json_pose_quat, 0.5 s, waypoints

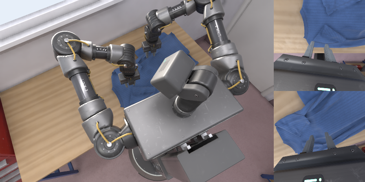R 511 -147 182, -1 0 -100, -14 -99 0, 37. L 373 62 182, 0 0 -100, -13 -99 0, 35. Base. Camera -31 194 1021, 38 -16 -91, -43 -90 -2
{"right": {"position": [0.511, -0.147, 0.182], "rotation": [0.000, 0.998, -0.068, -0.004], "gripper": 0.037}, "left": {"position": [0.373, 0.062, 0.182], "rotation": [0.000, 0.998, -0.064, 0.001], "gripper": 0.035}, "base": [0.000, 0.000, 0.000]}

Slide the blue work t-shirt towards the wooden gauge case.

{"left": {"position": [0.373, 0.063, 0.182], "rotation": [0.000, 0.998, -0.065, 0.001]}, "base": [0.000, 0.000, 0.293]}
